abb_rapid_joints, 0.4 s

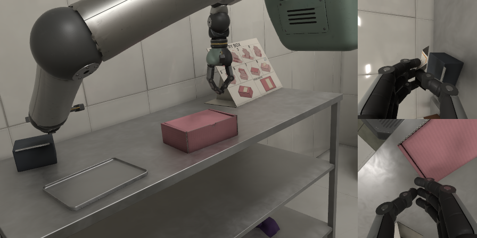R joints 97 28 -109 100 -71 4 107, 525 -111 952, 2 6 -100, 58 81 6, 0, tips 0 -8 145, 23 4 146, 0 6 147, -23 2 146. L joints 28 71 -57 86 12 7 73, 684 452 971, 93 -28 -25, -24 8 -97, 0, tips 0 6 144, 23 -3 145, 0 -7 147, -23 0 145. Torso joints 792. Base. Camera -317 743 1214, 76 -59 -29, -63 -77 -10
T_ROB_R: MoveAbsJ [97.5,28.1,-108.6,100.0,-70.5,3.8,107.2], vmax, fine, tool0;
T_ROB_R: g_MoveTo 0.0;
T_ROB_R: Set_thumb [0.0,-8.4,144.8];
T_ROB_R: Set_index [23.0,3.8,145.7];
T_ROB_R: Set_middle [0.0,6.1,147.3];
T_ROB_R: Set_ring [-23.0,2.4,146.0];
T_ROB_L: MoveAbsJ [27.6,71.4,-57.4,86.2,12.5,7.2,72.6], vmax, fine, tool0;
T_ROB_L: g_MoveTo 0.0;
T_ROB_L: Set_thumb [0.0,6.0,143.6];
T_ROB_L: Set_index [23.0,-3.1,144.7];
T_ROB_L: Set_middle [0.0,-7.2,146.9];
T_ROB_L: Set_ring [-23.0,0.3,144.6];
Set_torso [792.0];
Set_base [0.0,0.0,0.0];

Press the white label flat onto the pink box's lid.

T_ROB_R: MoveAbsJ [97.5,28.1,-108.6,99.9,-70.5,3.8,107.2], vmax, fine, tool0;
T_ROB_R: Set_thumb [0.0,-6.0,143.1];
T_ROB_R: Set_index [23.0,4.3,145.8];
T_ROB_R: Set_middle [0.0,2.5,146.0];
T_ROB_R: Set_ring [-23.0,2.7,145.9];
T_ROB_L: MoveAbsJ [20.8,72.0,-58.1,104.4,21.1,-10.0,66.2], vmax, fine, tool0;
T_ROB_L: Set_thumb [0.0,-1.6,140.4];
T_ROB_L: Set_index [23.0,-3.6,144.8];
T_ROB_L: Set_middle [0.0,2.8,142.9];
T_ROB_L: Set_ring [-23.0,1.3,144.5];
Set_base [0.0,0.1,0.0];
